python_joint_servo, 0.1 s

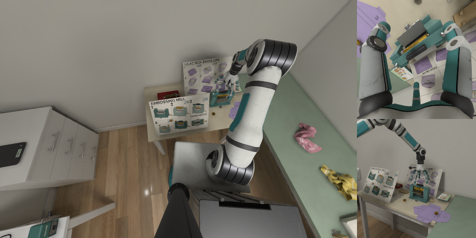R joints 13 47 84 0 50 -27, 663 -142 192, 0 0 -100, 97 23 0, 158, tips 0 -89 147, 85 -28 147, 53 72 147, -53 72 147, -85 -28 146. Torso joints 816. Base. Camera 6 190 921, 44 3 -90, 6 -100 0
arm.servo_j([0.234, 0.816, 1.458, 0.003, 0.869, -0.473])
arm.gripper.move(0.158)
arm.move_thumb(0.000, -0.089, 0.147)
arm.move_index(0.085, -0.028, 0.147)
arm.move_middle(0.053, 0.072, 0.147)
arm.move_ring(-0.053, 0.072, 0.147)
arm.move_little(-0.085, -0.028, 0.146)
torso.move(0.816)
base.move(0.000, 0.000, 0.000)

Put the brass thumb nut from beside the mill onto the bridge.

arm.servo_j([0.236, 0.801, 1.478, 0.003, 0.864, -0.422])
arm.gripper.move(0.147)
arm.move_thumb(0.000, -0.078, 0.147)
arm.move_index(0.077, -0.025, 0.147)
arm.move_middle(0.048, 0.065, 0.147)
arm.move_ring(-0.048, 0.065, 0.147)
arm.move_little(-0.077, -0.025, 0.146)
